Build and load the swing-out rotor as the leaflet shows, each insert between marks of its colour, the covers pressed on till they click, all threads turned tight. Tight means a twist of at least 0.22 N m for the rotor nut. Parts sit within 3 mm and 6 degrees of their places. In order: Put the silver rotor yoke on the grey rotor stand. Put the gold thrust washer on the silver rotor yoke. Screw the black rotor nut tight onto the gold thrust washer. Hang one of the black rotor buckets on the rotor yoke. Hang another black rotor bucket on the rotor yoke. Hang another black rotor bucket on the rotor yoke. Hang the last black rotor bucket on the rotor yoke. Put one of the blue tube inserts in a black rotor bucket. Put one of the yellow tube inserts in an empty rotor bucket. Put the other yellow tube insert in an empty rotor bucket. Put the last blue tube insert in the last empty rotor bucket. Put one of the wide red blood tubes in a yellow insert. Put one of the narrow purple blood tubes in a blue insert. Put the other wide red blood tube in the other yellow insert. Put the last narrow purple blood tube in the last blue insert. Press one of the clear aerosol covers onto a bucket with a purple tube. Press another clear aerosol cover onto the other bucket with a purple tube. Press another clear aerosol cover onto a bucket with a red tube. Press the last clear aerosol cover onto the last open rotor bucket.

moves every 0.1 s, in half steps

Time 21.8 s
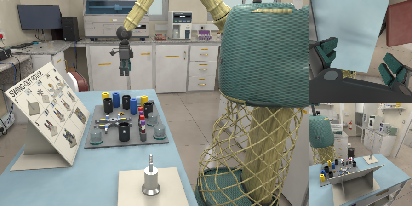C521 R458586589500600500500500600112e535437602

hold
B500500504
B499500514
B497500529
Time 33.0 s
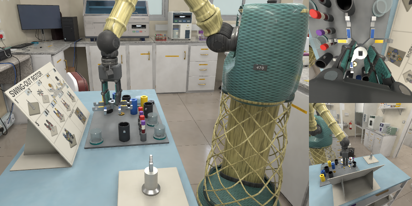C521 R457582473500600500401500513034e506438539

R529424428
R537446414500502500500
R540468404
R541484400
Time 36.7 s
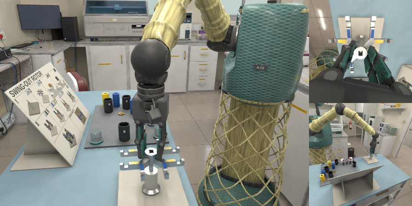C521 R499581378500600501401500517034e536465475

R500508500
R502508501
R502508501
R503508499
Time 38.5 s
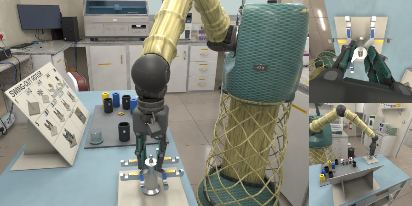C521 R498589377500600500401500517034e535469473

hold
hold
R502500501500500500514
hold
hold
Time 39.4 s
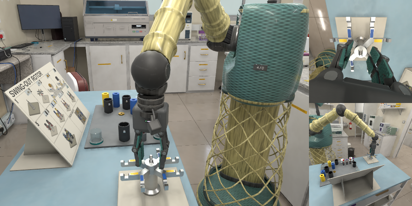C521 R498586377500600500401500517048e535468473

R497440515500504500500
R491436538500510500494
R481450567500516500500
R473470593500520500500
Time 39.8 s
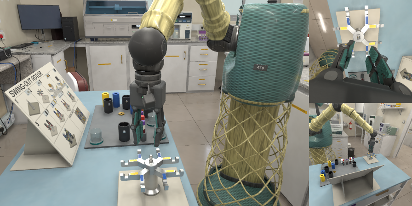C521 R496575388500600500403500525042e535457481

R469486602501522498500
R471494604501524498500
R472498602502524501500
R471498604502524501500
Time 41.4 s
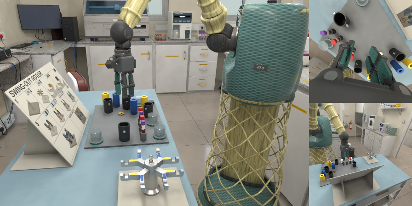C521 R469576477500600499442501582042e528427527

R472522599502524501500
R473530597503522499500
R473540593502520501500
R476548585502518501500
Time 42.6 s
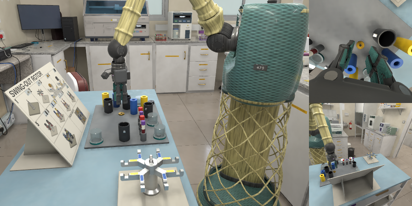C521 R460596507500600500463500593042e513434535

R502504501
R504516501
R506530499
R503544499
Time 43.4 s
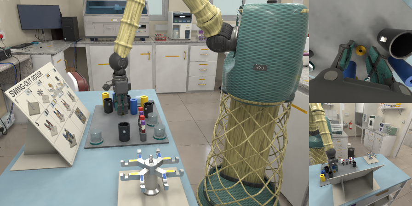C521 R461609507500600500463500593042e505442531

R502514501
hold
R500502500
R501498498500500500460
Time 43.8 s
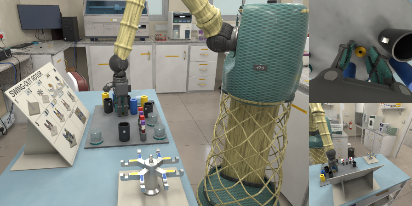C521 R461611507500600500463500593042e504444530

R503498499500500500460
R503498499499500502463
R500500500
hold
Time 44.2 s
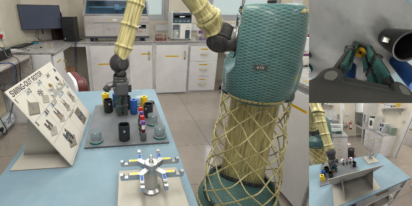C521 R461611507500600499463500593025e504444530

hold
hold
R503484499
R501464498
R501436498
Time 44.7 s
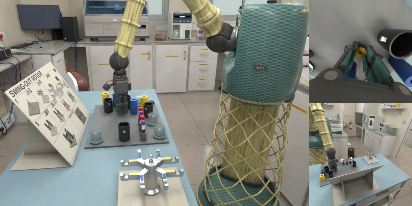C521 R461608507500600499463500593025e506441531

R503414495
R508402481
R512400465
R516412441
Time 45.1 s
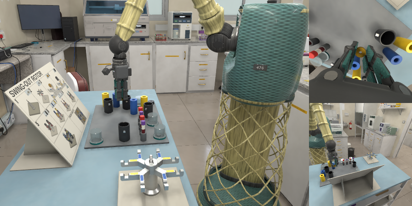C521 R462588503499600499463501593025e519429535

R521428422501498498500e554470484
R525450409
R527468400500498500500
R529486396500496500500
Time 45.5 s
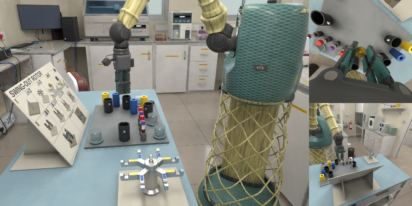C521 R467576485500600500462500592025e530426528

R531496393
R531502393498498499500
R531500393
R530500395497498501500
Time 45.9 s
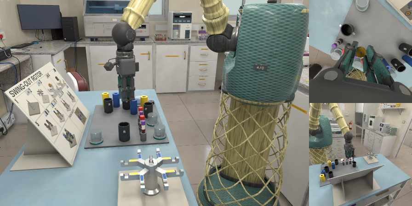C521 R474576462500600500460500592025e535429514

R531500393497496501500
R529500392
R528500394500498500500
R530500395500498500500
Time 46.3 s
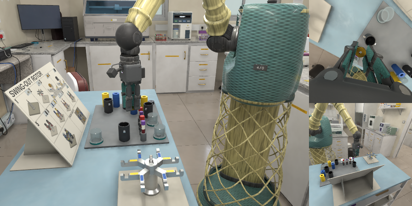C521 R480576441500600500458500591025e540435501

R531500393
R530500395498498499500
R530500395498496499500
R530502395
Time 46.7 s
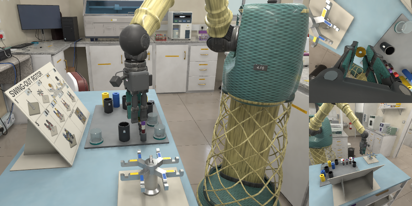C521 R487576416500600501456500590025e545443488

R531502393499498502500
R530502395499498502500
R532504396
R527508403498498499500
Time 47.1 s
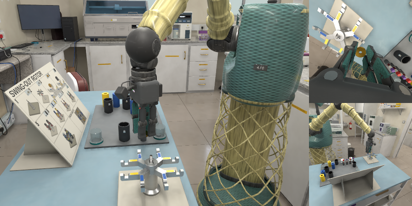C521 R493576396500600501455499589025e550454476

R525510413498496499500
R518510435
R512508457
R505504482499500502500
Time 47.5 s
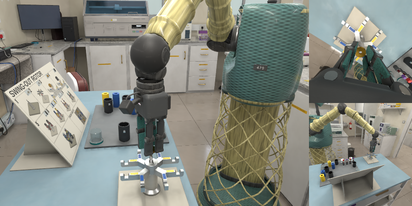C521 R498578378500600501454500589025e551463469

R502502497
hold
hold
R500500500
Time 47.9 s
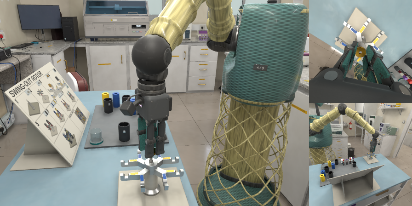C521 R499579377500600500454499589025e551464468

R500504500
R500508500
R500510500
R500510500
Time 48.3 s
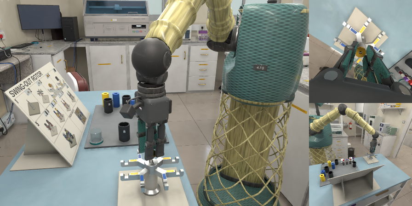C521 R498580377500600501454499589025e551465468

R502508501
R502508501
R500510500
R500510500
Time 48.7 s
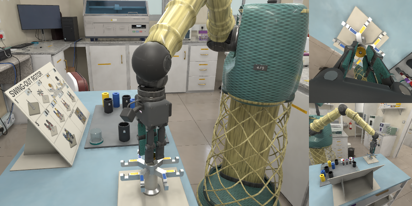C521 R498583377500600501454499589025e551466467

R501510498
R502510501
R502510501
R500508500
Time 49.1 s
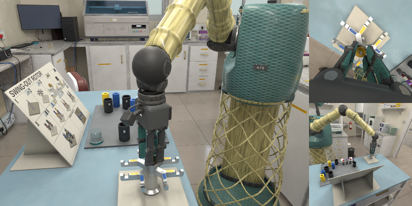C521 R498585377500600500454499589025e551467467

R500508500
R500506500
hold
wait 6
R502500501500500500513
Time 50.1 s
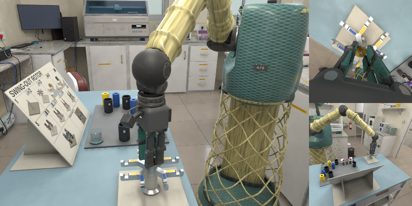C521 R498586377500600501454499589025e550467466

hold
hold
R500498500
R500496500
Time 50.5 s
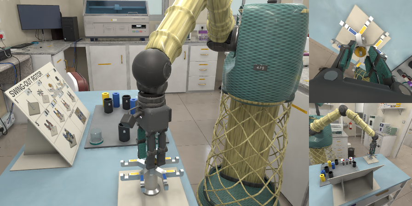C521 R498586377500600501454499589038e550467466

R500484500
R501470503
R502456523
R501450549500498500514
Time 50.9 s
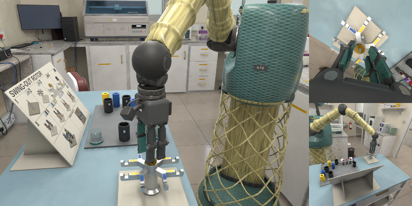C521 R498581379500600501454499589038e551463469

R501458578
R501476599500496500500
R500492607500496500500
R499498608501494498500
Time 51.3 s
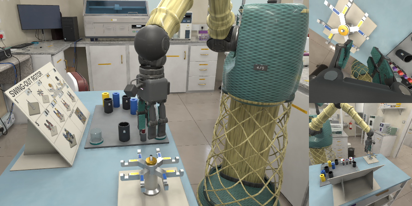C521 R498575396499600500452500588052e552448480

R500498611
R500498611503496499500
R500498611502496501500
R500500611500496500500
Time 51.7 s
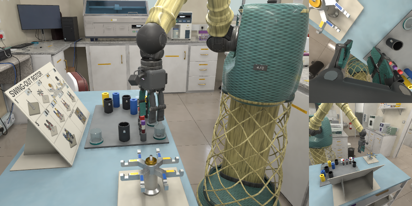C521 R498575422499600500449500586052e550436494

R501500609501496498500
R500498611503494499500
R498498610503494499500
R499498608
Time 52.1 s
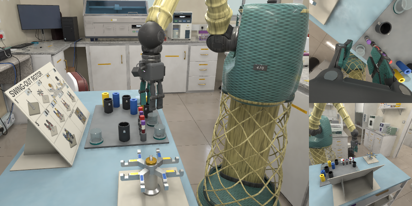C521 R498575446500600499445500584052e548427508

R501500609503496499500
R500500611
R499498608500496500500
R499498608500496500500
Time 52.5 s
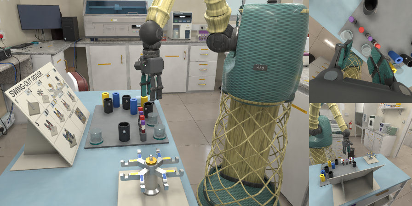C521 R497575469500600499443501582052e545420522

R500498611503494499500
R500500611503494499500
R499502608
R499506608502496501500
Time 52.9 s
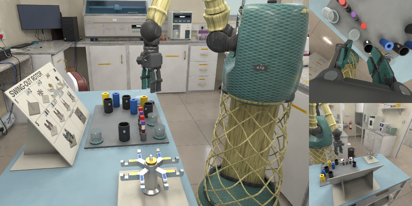C521 R497575493500600499440501580052e543416537

R499512608502496501500
R499520608502496501500
R499530605503496499500
R498538603503496499500
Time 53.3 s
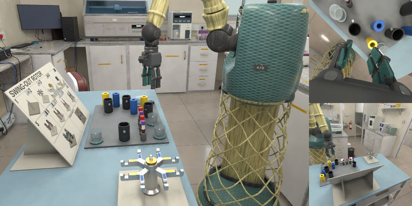C521 R497579514500600499438501578052e539415550

R498550595502496501500
R498560588
R500570572502498501500
R499572552
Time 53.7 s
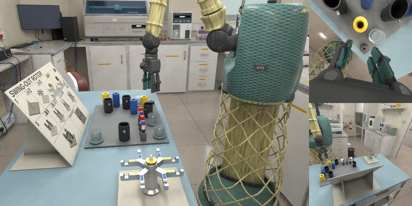C521 R497592535500600499436501577052e526420555

R499562531502498501500
R498544513
R501522506
hold
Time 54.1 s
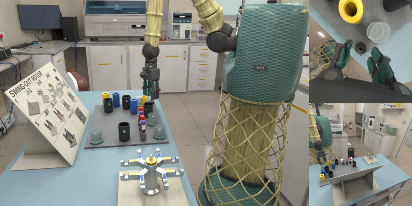C521 R497602539500600499435501576052e516427551

hold
hold
hold
hold
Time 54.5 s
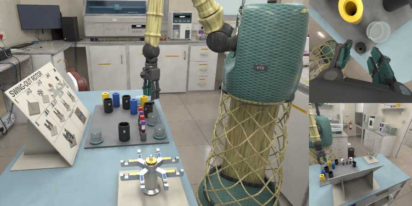C521 R497602539500600500435500576052e517427551

R500510500
R500520500
R500524500
R500524500
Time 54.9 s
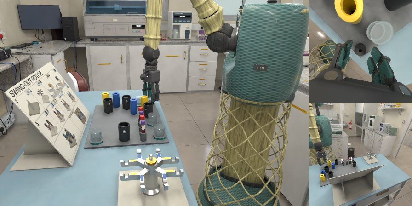C521 R496606539500600500435500576052e513430548

R502520501
R503514499
R501506498
hold
